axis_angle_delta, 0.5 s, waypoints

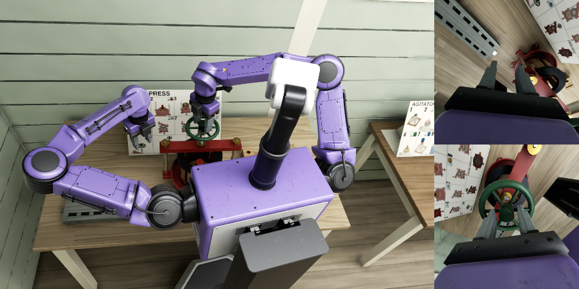R 400 56 374, 0 0 -100, -88 -48 0, 44. L 420 270 301, 0 0 -100, 44 -90 0, 41. Base. Camera -317 287 1198, 58 -24 -78, -27 -96 9

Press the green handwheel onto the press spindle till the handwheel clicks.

right position: 0.4 -0.7 2.6; rotation: -0.35 -0.63 0.70 0.4; gripper: 7.9
left position: 0.0 0.0 -0.1
base: 0.0 0.0 0.0
